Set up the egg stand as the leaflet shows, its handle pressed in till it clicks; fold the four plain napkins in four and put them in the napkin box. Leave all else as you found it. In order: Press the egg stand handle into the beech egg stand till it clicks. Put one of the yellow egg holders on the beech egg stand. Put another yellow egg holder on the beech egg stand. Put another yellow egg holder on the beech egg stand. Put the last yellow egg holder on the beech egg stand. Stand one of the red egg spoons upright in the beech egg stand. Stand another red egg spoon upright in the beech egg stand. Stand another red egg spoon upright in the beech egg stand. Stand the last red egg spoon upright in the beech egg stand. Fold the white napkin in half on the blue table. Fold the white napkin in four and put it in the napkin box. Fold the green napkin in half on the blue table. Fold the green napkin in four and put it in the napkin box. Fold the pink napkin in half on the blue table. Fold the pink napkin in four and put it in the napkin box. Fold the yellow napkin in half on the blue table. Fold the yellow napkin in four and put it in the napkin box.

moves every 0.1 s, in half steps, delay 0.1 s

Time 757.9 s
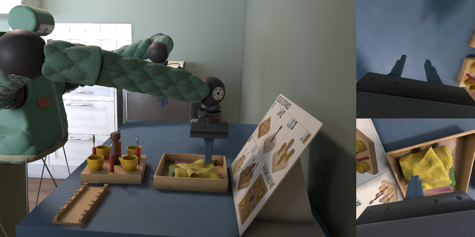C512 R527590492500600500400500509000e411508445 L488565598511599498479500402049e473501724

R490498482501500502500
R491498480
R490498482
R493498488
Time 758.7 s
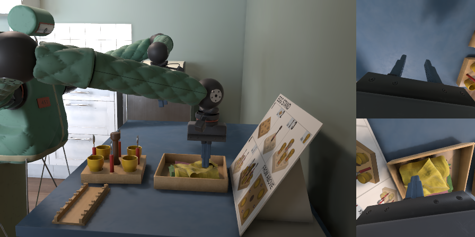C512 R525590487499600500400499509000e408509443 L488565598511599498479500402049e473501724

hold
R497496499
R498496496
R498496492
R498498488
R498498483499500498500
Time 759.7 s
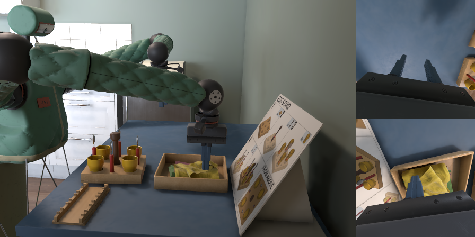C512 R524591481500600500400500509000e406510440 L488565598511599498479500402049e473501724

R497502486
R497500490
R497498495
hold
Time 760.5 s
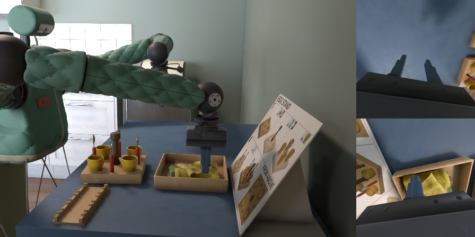C512 R524592478500600500400500509000e405510440 L488565598511599498479500402049e473502724

R497494504501510506506
R497494506502512508507 L499496503
R498494505503516510500
R498494505504520511506
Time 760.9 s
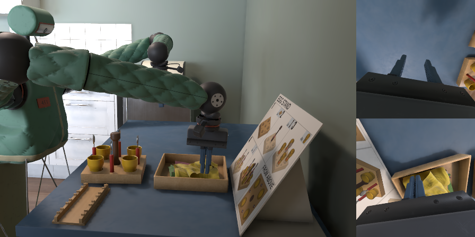C512 R524591479494600502402494518004e407510442 L488565598510599498479500402049e473500724

R497494504504520511500
R496494505504520511500
R497494504504520511500
R498494505502520512504
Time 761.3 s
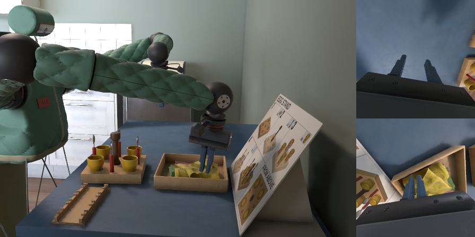C512 R523591479486599507407485532007e410510444 L488565598511599498479500402049e473500724

R498494505502520512500
R497494506504520511500
R497494504504520511500
R496494505504520511504
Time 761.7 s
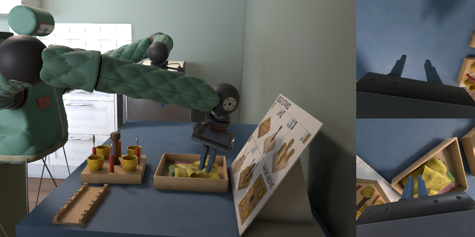C512 R523591480479597512414476545011e413511445 L488565598511599498479500402049e473500724

R497494506506520511500
R497496506507520508500
R498496508508520510500
R497496506509520509503
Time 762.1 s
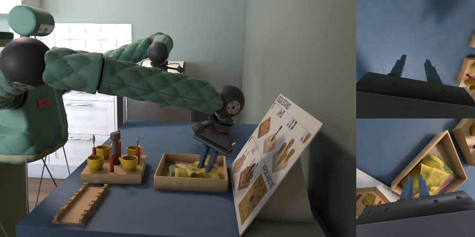C512 R523590481474594520424467556015e414512446 L488565598511599498479500402049e473500724

R498496508509520509500
R497496506509520509500
R498496508508518510500
R497496506508520510504
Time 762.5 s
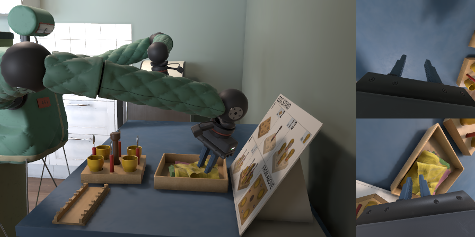C512 R523590482471591530436458564018e415515445 L488565598511599498479501402049e473500724

R498496508508520507500
R497496506508520507500
R497496506509520509500
R497498506509518509500
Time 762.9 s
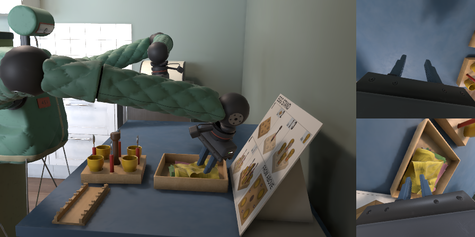C512 R523590483471587540449450570022e414517444 L488565598511599498479500402049e473500724

R496506509505512504500
R493512513
R492510511
R495506507500500500500
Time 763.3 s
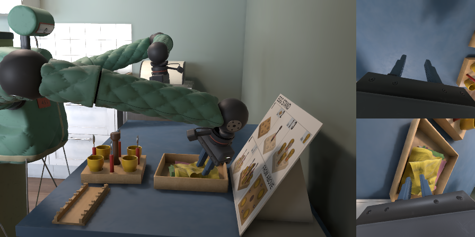C512 R522593485472585544454448572022e414519443 L488565598511599498479500402049e473500724

hold
hold
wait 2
R497498504
R497502504501500502500
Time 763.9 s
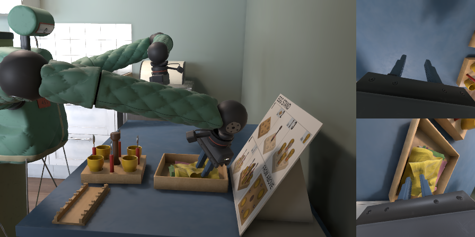C512 R522593485472585544454448571022e414519443 L488565598511599498479500402049e473500724

R497504506
R494502510
R491498512
R491496512e515502510
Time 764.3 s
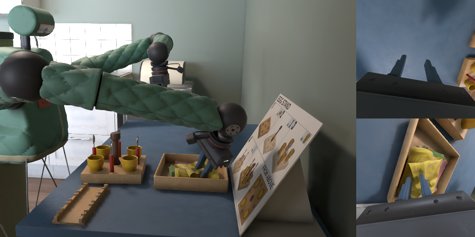C512 R520595487471585545454447571023e413519443 L488565598510599498479500402049e473500724

R492496511
R494496510
hold
hold
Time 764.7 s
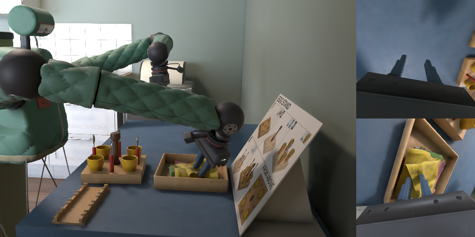C512 R520595488471585544454447571023e413518443 L488565598511599498479500402049e473500724

hold
R496498505
R496502505
hold
R498500501500500500490
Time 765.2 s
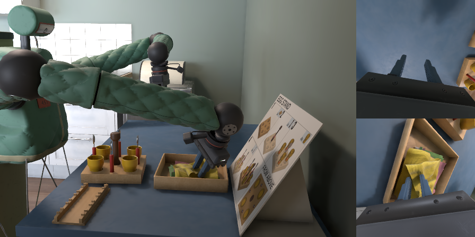C512 R519595488471585545454447571023e413519443 L488565598511599498479500402049e473500724

R500500500500500500490
R502500499500500500492
R500498500500500500494
hold
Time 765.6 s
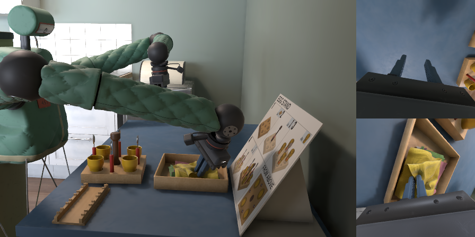C512 R520596488471585545454447571003e413519443 L488565598511599498479500402049e473500724

R498496501500500500495
hold
hold
R498494501
R496492500
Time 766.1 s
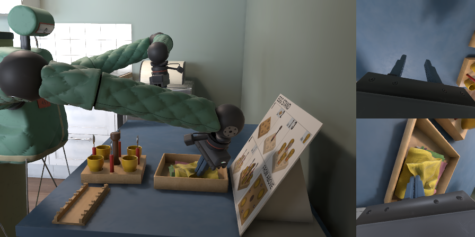C512 R520596488471584545454446571002e413519443 L488565598511599498479500402049e473500724

R492486498499500498500
R491482496
R487482493497502499500
R484484493496506497500
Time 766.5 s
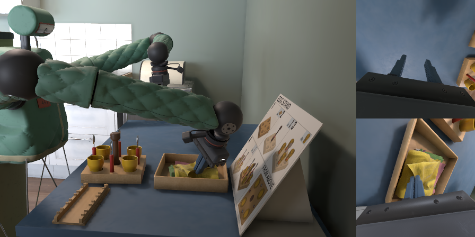C512 R518593486472585544455448572002e411518442 L488565598511599498479500402049e473500724

R482486492495510496500
R480488493494514497500
R478492494494516497500
R478492494494516497500
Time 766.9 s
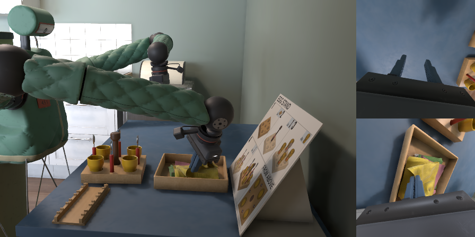C512 R514592484478588543460452578002e404515438 L488565598511599498479500402049e473500724

R478496494492516498500
R479498495492516498500
R480498497494516497500e485490494
R482500496494514497500e490486499
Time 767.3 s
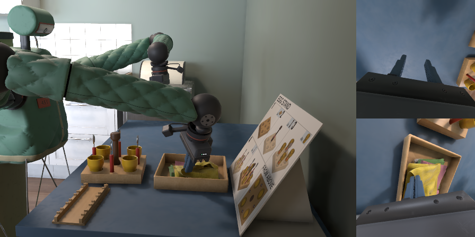C512 R510592483485590541468457584002e397513434 L488565598510599498479500402049e473500724

R487498498495510498500e498482505
R491498500496506500500e508482511
R496496502497504499500e514486513
hold
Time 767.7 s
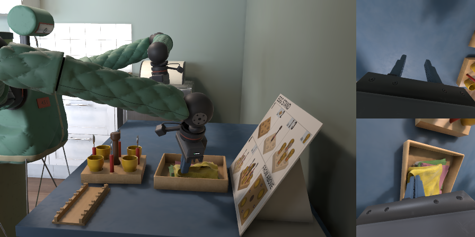C512 R509592482488591539473460587002e395508435 L488565598510599498479500402049e473501724

hold
hold
R498496501500500500512
hold
hold
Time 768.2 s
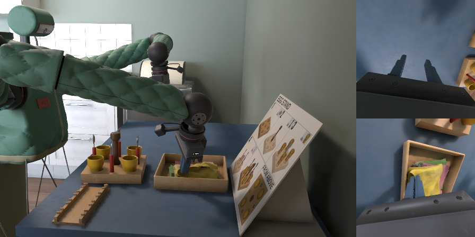C512 R508592482488591539473459587002e395508435 L488565598511599498479501402049e473501724

hold
R498494501
R497490499
R500484496500500500504
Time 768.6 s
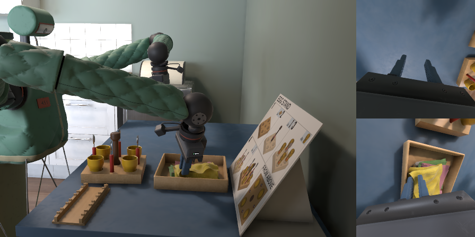C512 R508592482488591539473459587014e395507435 L488565598511599498479500402049e473501724

R502476492
R508472489500500500503
R516472487
R525476487
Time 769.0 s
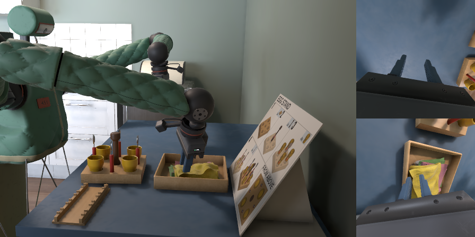C512 R510588480488591539473459587021e395507435 L488565598511599498479500402049e473501724

R531482490
R536488494503498501500
R538492498505498502500
R538494499505498502503
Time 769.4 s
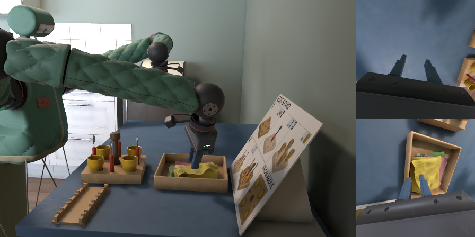C512 R517585477487591540473458586021e402508439 L488565598511599498479500402049e473501724

R537496500505496502500
R536496503505496502500
R534500509
R531504510503500501500
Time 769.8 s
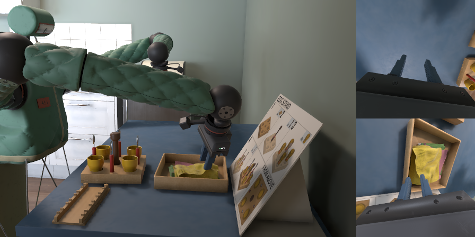C512 R525585477485589544471453584024e410510443 L488565598511599498479501402049e473500724

R527506512
R520506512
R513502511499500498500
R507500508
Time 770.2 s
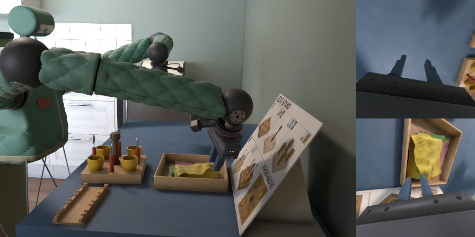C512 R531587479484588545472453583024e415512446 L488565598510599498479500402049e473500724

hold
hold
hold
R497498504500498500500
R497500506500496500503
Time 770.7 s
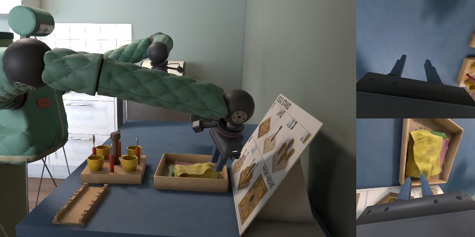C512 R532587480485588545471453583024e415512447 L488565598511599498479501402049e473500724

R496502509501492502500
R495504512503490501505
R495506516503488501500
R493506517503486501500
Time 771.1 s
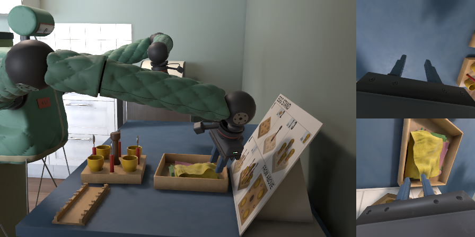C512 R531589482482587545466451581029e417514448 L488565598511599498479500402049e473500724

R494508519501488502500
R493510517501492502500
R492510518
R492508518500498500500
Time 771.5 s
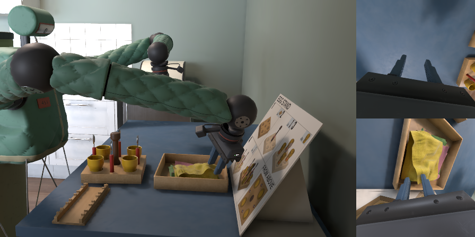C512 R530592485477587544461450577029e419515449 L488565598510599498479500402049e473500724

R492504518
R490500519e516502512
R489498517
R491496516
